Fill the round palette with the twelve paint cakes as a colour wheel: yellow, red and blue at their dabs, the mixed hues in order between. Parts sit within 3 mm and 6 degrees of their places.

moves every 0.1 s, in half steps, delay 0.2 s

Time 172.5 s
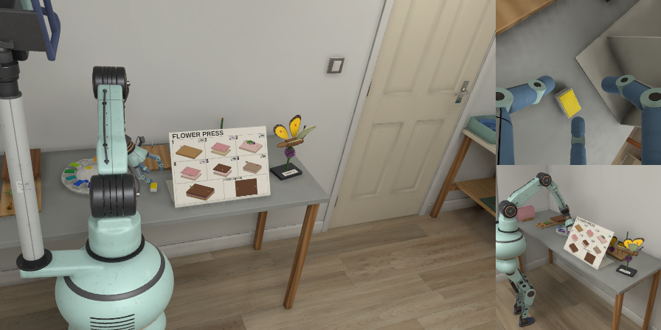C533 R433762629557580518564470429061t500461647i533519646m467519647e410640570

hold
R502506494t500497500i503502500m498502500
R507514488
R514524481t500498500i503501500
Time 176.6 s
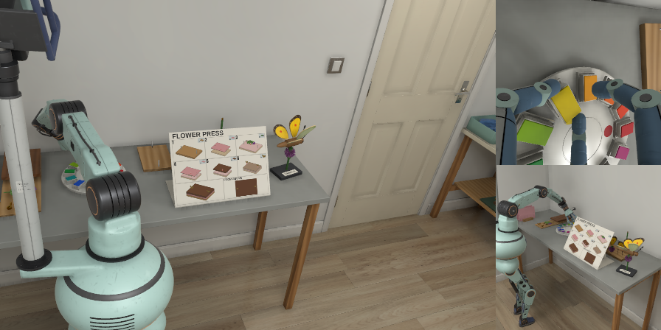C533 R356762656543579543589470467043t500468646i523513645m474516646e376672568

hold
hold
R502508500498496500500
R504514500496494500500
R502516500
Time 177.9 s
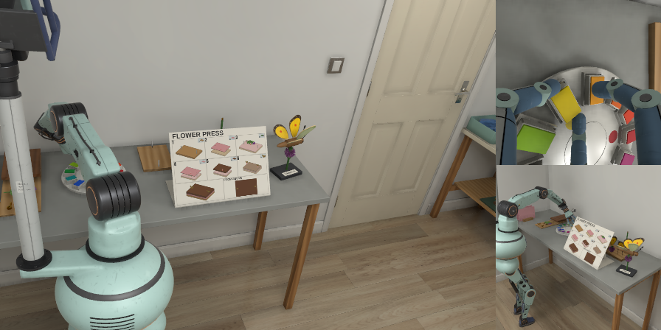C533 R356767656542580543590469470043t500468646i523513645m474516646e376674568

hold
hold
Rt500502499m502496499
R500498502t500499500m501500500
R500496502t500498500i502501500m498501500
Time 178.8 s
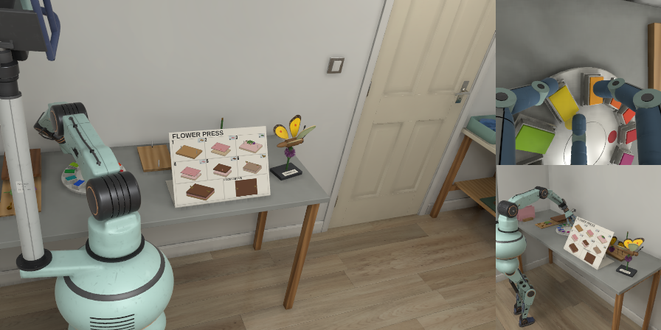C533 R356766656542580543590469470049t500465646i525514645m471517646e376674568

R498450498500496500500i504502501
R493422489500486500500
R488402479502476500500
R479402464502462498500
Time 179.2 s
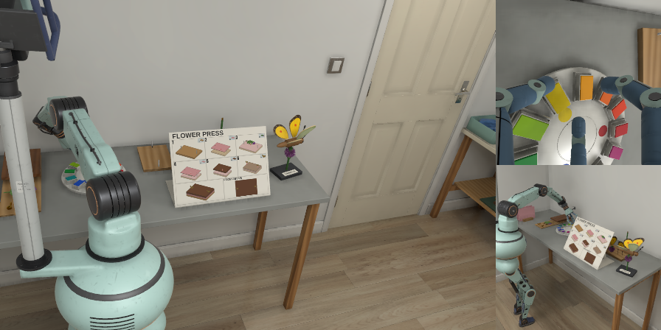C533 R356758656540580544591469473060t500462646i532518646m467519646e377668567

R470420450502450498500
R463442439504444498500
R461458435504446498500
R461476437502454498500
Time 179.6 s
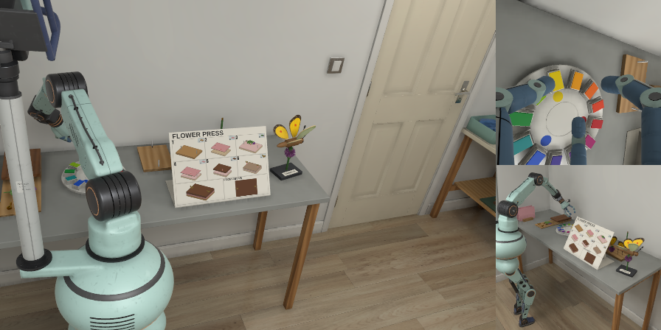C533 R350739647525579557595469502060t500462646i533518646m467519646e380644559

R464488443502462500500
R473498458502472500500
R484504475500484500500
R491504487500492500500
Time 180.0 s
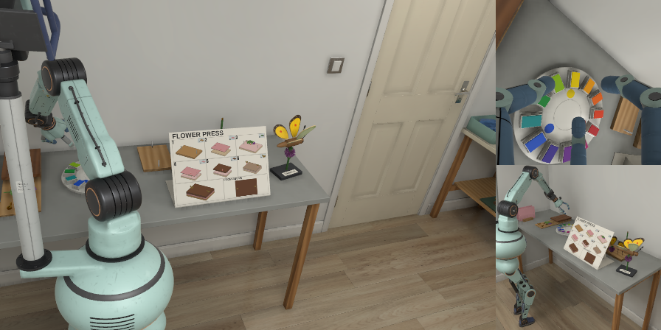C533 R341734635506577564589467531060t500462646i533518646m467519646e383629549

hold
hold
hold
hold
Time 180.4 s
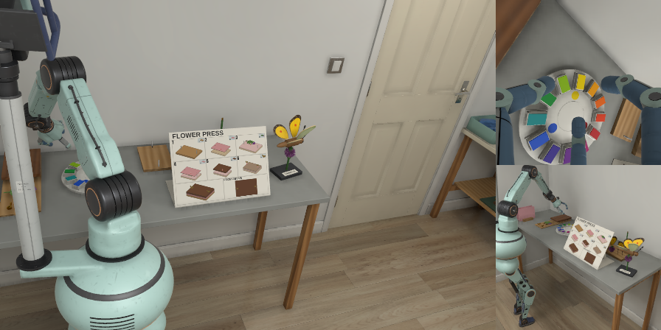C533 R340734632502576564587467536060t500462646i533518646m467519646e384627547

hold
hold
hold
hold
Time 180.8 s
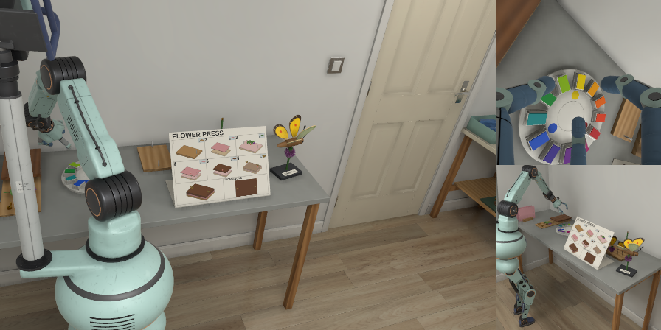C533 R340735632502577564587467536060t500462646i533518646m467519646e384627547

hold
hold
hold
hold
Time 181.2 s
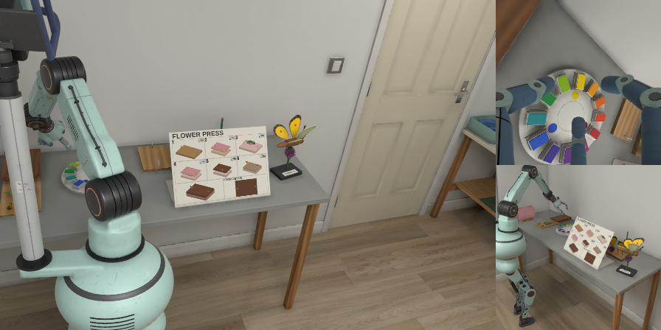C533 R340735632502577564587467536060t500462646i533518646m467519646e384627547

done
